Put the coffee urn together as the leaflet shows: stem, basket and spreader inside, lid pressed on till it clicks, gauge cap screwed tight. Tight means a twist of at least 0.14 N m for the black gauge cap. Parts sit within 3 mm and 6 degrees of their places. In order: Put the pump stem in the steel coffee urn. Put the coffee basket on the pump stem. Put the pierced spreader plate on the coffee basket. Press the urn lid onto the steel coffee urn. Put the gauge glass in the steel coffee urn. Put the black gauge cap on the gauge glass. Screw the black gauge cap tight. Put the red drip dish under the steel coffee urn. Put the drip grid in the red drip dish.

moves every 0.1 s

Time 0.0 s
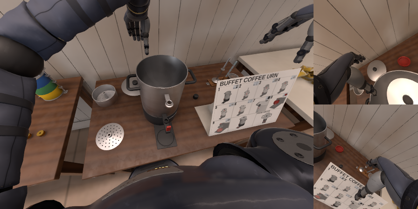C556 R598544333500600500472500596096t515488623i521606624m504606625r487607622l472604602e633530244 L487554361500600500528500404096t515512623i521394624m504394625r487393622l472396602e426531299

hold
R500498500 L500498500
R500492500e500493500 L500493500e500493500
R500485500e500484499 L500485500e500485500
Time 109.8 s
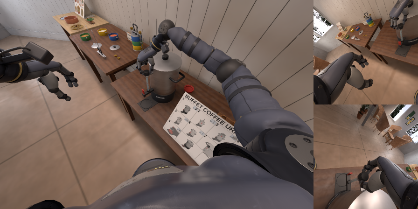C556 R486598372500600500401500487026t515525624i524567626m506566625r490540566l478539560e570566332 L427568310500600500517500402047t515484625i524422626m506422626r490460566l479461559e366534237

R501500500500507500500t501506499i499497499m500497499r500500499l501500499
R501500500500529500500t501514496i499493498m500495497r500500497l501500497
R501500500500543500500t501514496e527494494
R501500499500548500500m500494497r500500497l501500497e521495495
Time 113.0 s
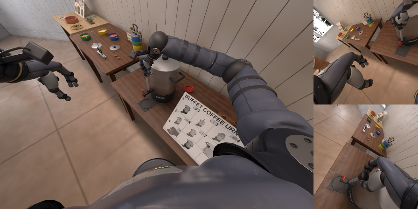C556 R486598372500600500457500590023t515528624i524566625m506565625r491540559l479540554e574566331 L427568310500600500517500402047t515484625i524422626m506422626r490460566l479461559e366534238

R500499500500542500500
R500499501500520499500
Ri499491498r499501499l500501499
R500499500500501500500
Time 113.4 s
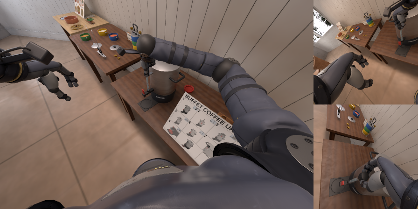C556 R486598372500600500494500600023t515527624i524566625m506565625r490541557l479541552e566566333 L427568310500600500517500401047t515484625i524422626m506422626r490460566l479461559e366534238

hold
Rt502519494r500501499l500501499
Rt502518495m499491497
Rt501509498i499496499m500496499
R500500500500499500500t500499500i500501500m501500500r500499501l500499501
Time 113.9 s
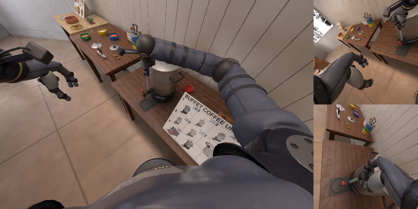C556 R486598372500600500494500600024t515527624i524566625m506565626r490542556l478542551e566566333 L427568310500600500517500401047t515484625i524422626m506422626r490460566l479461559e366534238

R500500500500488500500t500498500i500502500m501502500
R500500500500472500500t500498500i500503500m500503500e523498496
R501500500500462500500t500498500i500503500m500503500
R501500500500458500500
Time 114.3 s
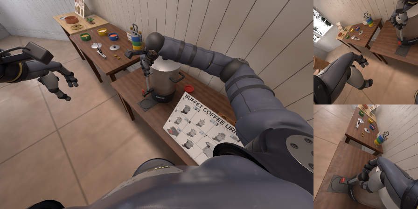C556 R486598372501600500454500589030t515524624i524569625m507569626r490541557l478541552e573565331 L427568310500600500517500401047t515484625i524422626m506422626r490460566l479461559e366534238

R501500500499457500500
R500500500499457501500m500501500r500499502l501499502
R500500500500457501500r500501504l501498503
R500500500500457501500t500501500i500499500m500498500r500499505l501499506
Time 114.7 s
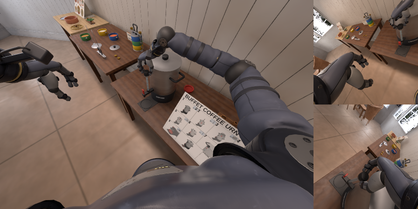C556 R486598372501600500411501545032t515523624i524570625m507570626r490541560l479540554e578566330 L427568310500600500517500401047t515484625i524422626m506422626r490460566l479461559e366534238

R500500500500460501500t500505500i500495500m500494500r500500507l500499506
R500500500500465501500r500499505l500500504
R500500500500476500500t500504500i500495500m500499499
Rt500504499i499498499m499496498
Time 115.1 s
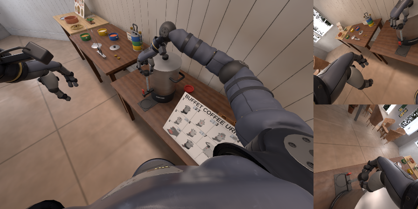C556 R486598372500600500400500503026t515525625i524566626m507566626r490540566l478539559e574567331 L427568310500600500517500402047t515484625i524422626m506422626r490460566l479461559e366534237

R501500499500511500500t501512497i499495498m499493497r500501498l501500498
R501500500500532500500t501517495i499493498m499491497r500500497e517495496
R501500500500544500500t501514497i499495499m500493498r500500497l501500497e514500496
R500500500500548500500t502514496i499493498m500492497r500500497
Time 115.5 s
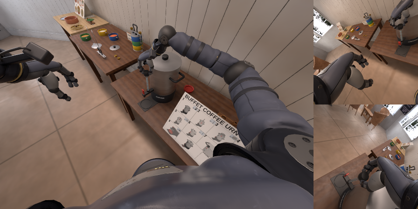C556 R486598372500600500412500548023t514527624i524566625m506566625r490540563l479539557e578567330 L427568310500600500517500401047t515484625i524422626m506422626r490460566l479461559e366533238

R500500500500549500500t502516496i498491498m500490497r500500497l501500498e495503501
R500500500500550500500t502518494i498490497m500489496r500500497l500500498
R499500500500551500500r500500497l500500498
R500500500500551499500m500490496l500500498e469497508
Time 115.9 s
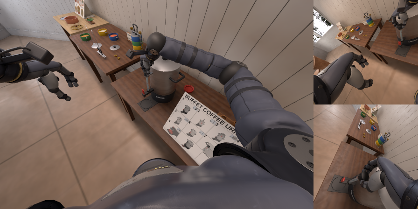C556 R486598372500600499467500594023t514527624i524565625m506565625r491540559l479539554e573568331 L427568310500600500517500401047t515484625i524422626m506422626r490460566l479461559e366534238

R500499500500540499500t501510498i499496499m500495498r500500499l500500499e473493507
R500499500500520499500t501500500i500501500m499500500r500500501l500500501
R500499500500496500500t500499500i500502500m500502500
R500500500500475500500t501498500i500503500m500503500
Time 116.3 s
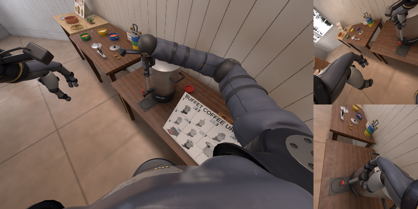C556 R486598372500600500484500599027t514525624i524567625m506567625r491540560l479539555e567566332 L427568310500600500517500401047t515484625i524422626m506422626r490460566l479461559e367534238

R501500500500462500500t501498500i500503500m500503500r500500501
R501500500500457500500m500502500e527498494
R500500500500457500500m500502500r500500501l501500501
R500500500500457501500i500501500r500500502l500500502
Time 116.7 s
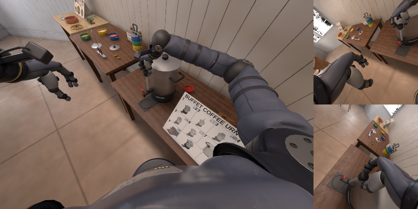C556 R486598372501600500430501571031t515523624i524569625m506570625r491540561l479539555e577566330 L427567310500600500517500401047t515484625i524422626m506422626r490460566l479461559e366534237

R500500500499457501500r499501504l500500503
R500500500499457501500
R500500500500459501500t500505500i500496500m500495500r500500503l500500503
R500499500500464501500r500500502
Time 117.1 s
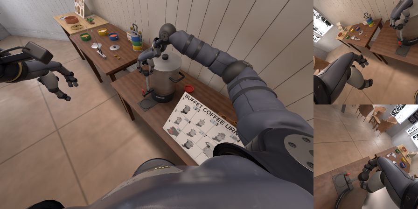C556 R486598372500600500403501525030t515524624i524569625m506569626r490540565l478539558e576567330 L427567310500600500517500402047t515484625i524422626m506422626r490460566l479461559e366534238

R500499500500475501500i500496500m500495500
Ri500499500m500498499
R500500500500509500500t501510498i499496499m500496498r500500498l501500498
R500500500500530499500t501518495i499492498m500493497r500500497
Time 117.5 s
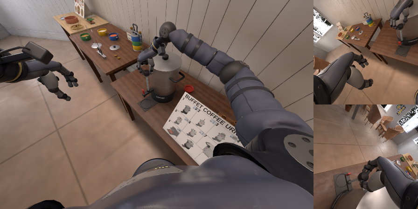C556 R486598372500600499401500515025t515527624i524567625m506565625r490540565l479539559e574567331 L427567310500600500517500401047t515484625i524422626m506422626r490460566l479461559e366533237

R501500499500543499500t502520494i499491498m500492497r500500497l501500497
R500500499501548500500t502520494i499490498m500490497r500500497
R500500500501549500500i498490497r500500497l501500498
R500500500500550500500r500500497l500500498e490494504
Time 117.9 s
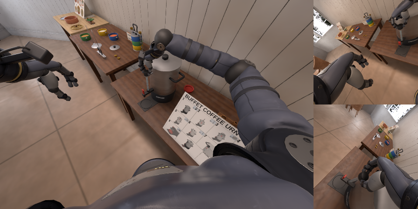C556 R486598372500600500434500575023t515528624i524566625m506565625r490540561l479539556e578566330 L427567310500600500517500401047t515484625i524422626m506422626r490460566l479461559e366534238

R499500500500551500500r500500497l500500498
R499500500500551500500
R500500500500541500500t501511497i499495499m500495498r500500499
R500500500500522500500t500501500i500499500m500499500r500500501l500500501
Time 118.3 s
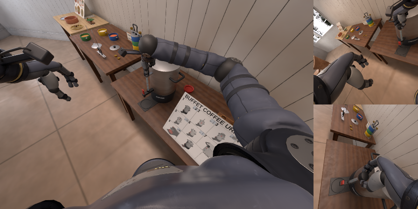C556 R486598372499600500491500600024t514527624i524566625m507565626r490540559l479539554e568565332 L427568310500600500517500401047t515484625i524422626m506422626r490460566l479461559e366534238

R500500500500499499500t500499500i500502500m500502500
R500500500500477499500t501498500i500503500m500503500r500500501
R500500500499463500500t501498500i500504500m500504500e526498495
R501500500499457500500i500502500
